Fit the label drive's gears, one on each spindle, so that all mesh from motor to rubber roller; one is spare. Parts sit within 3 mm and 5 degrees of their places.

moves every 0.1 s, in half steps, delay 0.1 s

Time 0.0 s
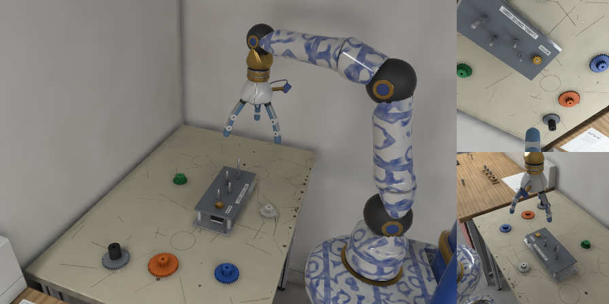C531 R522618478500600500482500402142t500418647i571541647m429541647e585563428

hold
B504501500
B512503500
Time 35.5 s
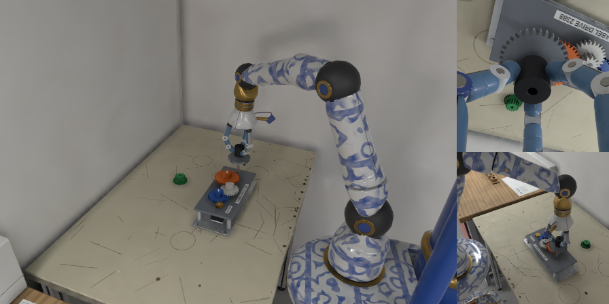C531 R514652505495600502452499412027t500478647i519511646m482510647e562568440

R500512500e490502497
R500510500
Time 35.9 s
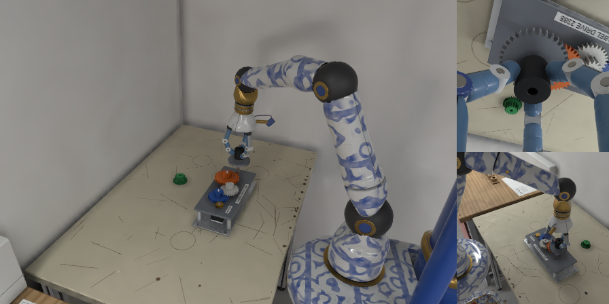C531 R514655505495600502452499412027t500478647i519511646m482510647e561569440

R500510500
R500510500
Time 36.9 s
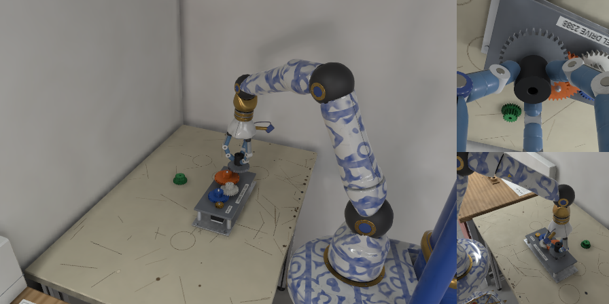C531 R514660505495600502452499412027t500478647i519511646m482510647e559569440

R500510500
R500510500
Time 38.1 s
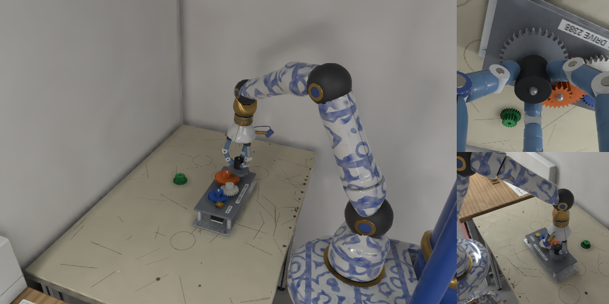C531 R514664505495600502452499412029t500477647i520511647m482511647e558570441

R500480500t500498499i501501499
R502466499t500497499i502501499m498501499
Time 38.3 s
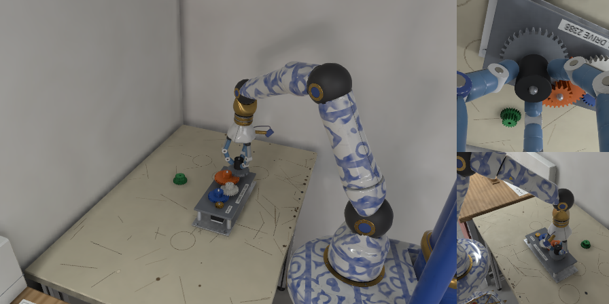C531 R514663505495600502452499412031t500476647i521512647m481511647e559570441

R505450494t500492500i507504500m492504500
R512442486t500488500i511507500m487507500
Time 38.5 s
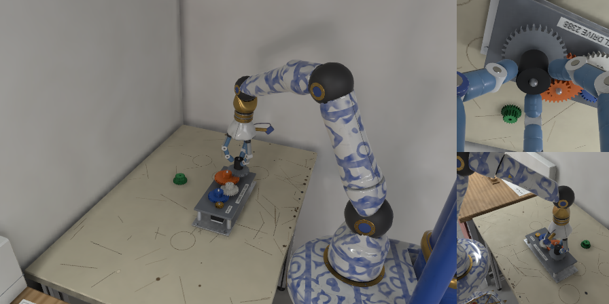C531 R514659505495600502452499412034t500474646i522512646m480512646e561568440

R528444470t500484500i515509500m484509500
R539454458t500483500i516510500m484509500
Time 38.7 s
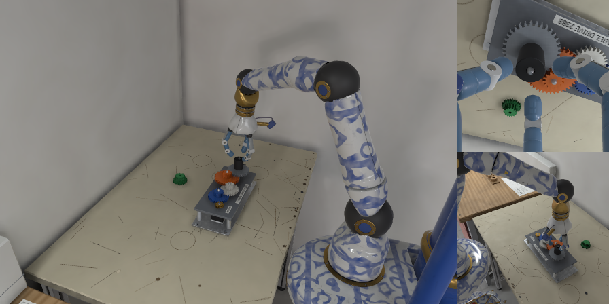C531 R516652503495600502452500412051t500466647i529517646m472516647e565566437

R541466454t500484500i515508500m485509500
R537476459i509505500m490506500
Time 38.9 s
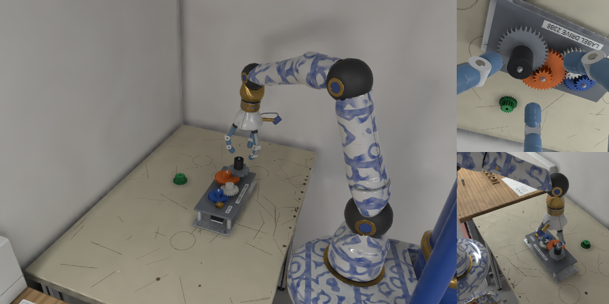C531 R519649500495600502452500412067t500458647i536521646m465520647e569565435

R527484469
R519490479
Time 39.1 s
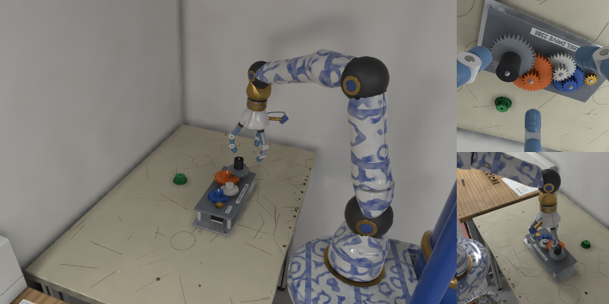C531 R524646494495600503452500412086t500449647i544525647m456525647e576562430

R509496489
R503498498
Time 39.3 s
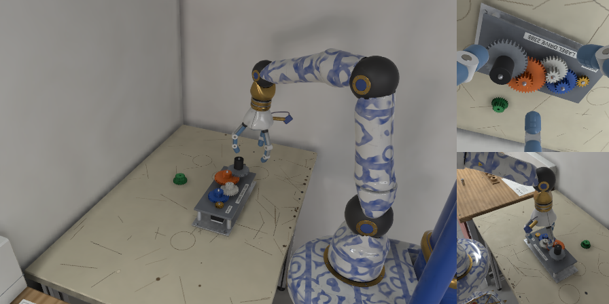C531 R525645492495600502452500412088t500448647i545526646m455526647e578562429

hold
hold
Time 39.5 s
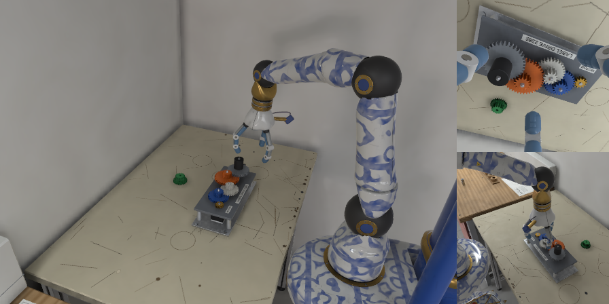C531 R525645492495600502452500412088t500448647i545526646m455526647e578562430

hold
hold
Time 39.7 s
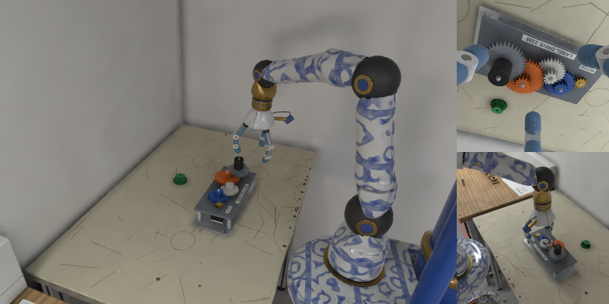C531 R525645492495600502452500412088t500448647i545526646m455526647e578562430

hold
hold
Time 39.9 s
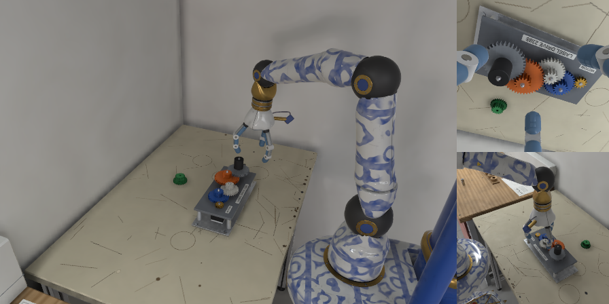C531 R525645492495600502452500412088t500448647i545526646m455526647e578562430

hold
hold
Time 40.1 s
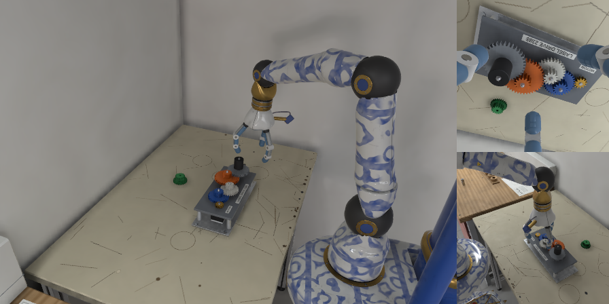C531 R525645492495600502452500412088t500448647i545526646m455526647e578562430

hold
hold
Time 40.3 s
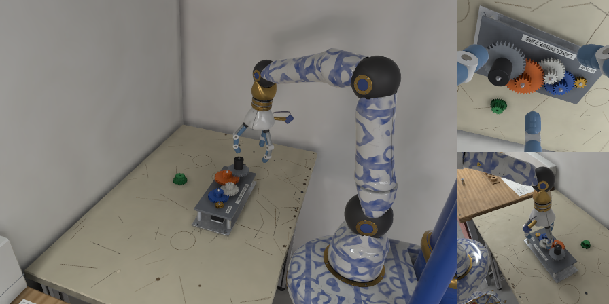C531 R525645492495600502452500412088t500448647i545526646m455526647e578562430

done
